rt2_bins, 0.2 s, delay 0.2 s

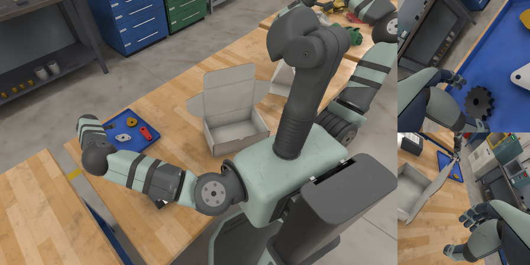R 439 -306 364, -1 0 -100, 50 86 0, 44, tips 12 12 105, 18 68 105, 3 68 105, -11 68 102. L 621 476 35, 0 0 -100, -98 -21 0, 70, tips 12 2 104, 19 -80 105, 5 -80 105, -8 -34 55. Base. Camera -174 327 814, 60 -25 -76, -45 -89 -7

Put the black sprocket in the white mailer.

0 128 128 128 128 128 128 115 128 128 128 128 128 128 128 128 128 128 128 128 128 128 124 128 128 128 34 128 128 128 128 128 128 128 128 128 128 128 128 128 128 128
